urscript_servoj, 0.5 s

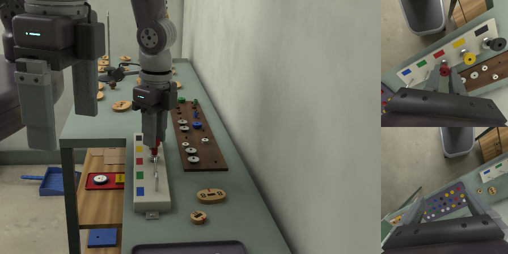R joints 5 -6 21 113 0 52 -5, 353 -216 264, 0 0 -100, 0 100 0, 94. L joints -8 15 35 112 0 18 -12, 355 146 84, -1 0 -100, 35 94 0, 25. Torso joints 682. Base. Camera 572 -602 442, -17 91 -39, 98 20 5
servoj([0.0914, -0.0989, 0.3610, 1.9724, 0.0003, 0.9084, -0.0916]) # right
rq_move(0) # right
servoj([-0.1472, 0.2602, 0.6078, 1.9633, -0.0081, 0.3192, -0.2016]) # left
rq_move(187) # left
set_torso([0.682])
set_base([0.000, 0.000, 0.0000])

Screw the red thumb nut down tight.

servoj([-0.1483, 0.2605, 0.6111, 1.9617, -0.0118, 0.3134, -1.3234]) # left
rq_move(201) # left
set_base([0.000, 0.000, -0.0001])
